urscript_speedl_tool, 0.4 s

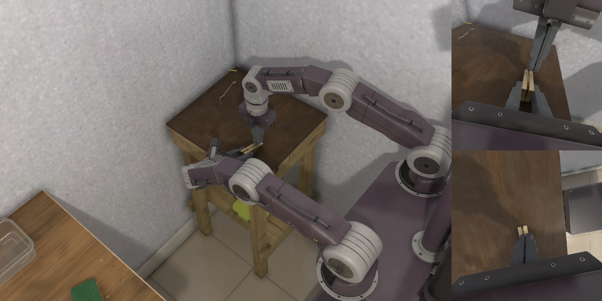R 13 1250 1071, 0 100 0, 77 0 -63, 1. L -31 1271 1028, 55 49 67, 77 0 -64, 21. Camera 2053, -6 77 63, 100 8 0

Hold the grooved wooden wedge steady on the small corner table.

speedl(in_tool([-0.001, 0.001, 0.008, 0.00, 0.00, 0.00]), a=5) # right
rq_move(255) # right
speedl(in_tool([0.000, 0.000, 0.000, 0.00, 0.00, 0.00]), a=5) # left
rq_move(252) # left
